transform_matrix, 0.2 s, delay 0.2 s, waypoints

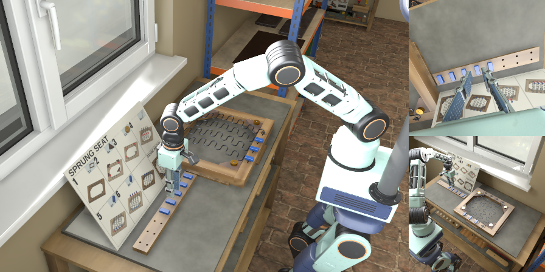R 539 252 108, 0 -1 -100, 0 100 -1, 29. Base. Camera 115 1137 1070, 28 -75 -60, -92 -38 5
matrix: -1.000 -0.002 -0.004 0.539 -0.002 1.000 -0.006 0.252 0.004 -0.006 -1.000 0.108; gripper: 0.029
base: 0.000 0.000 0.000

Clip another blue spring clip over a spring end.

matrix: -1.000 0.006 0.003 0.548 0.006 1.000 -0.001 0.297 -0.003 -0.001 -1.000 0.086
